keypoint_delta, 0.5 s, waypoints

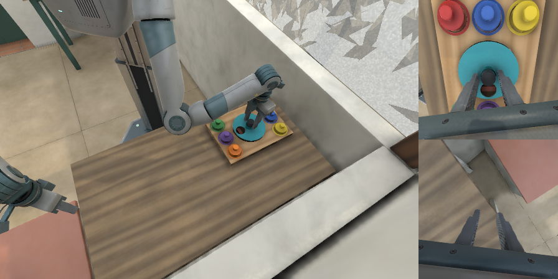R -455 705 134, 0 100 0, -96 0 28, 38. L 209 733 514, 0 100 0, 60 0 -80, 43. Base. Camera 804, 3 87 50, 100 -3 0

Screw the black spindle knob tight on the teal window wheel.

R500500500 L500500500524499558474499442 B500500500
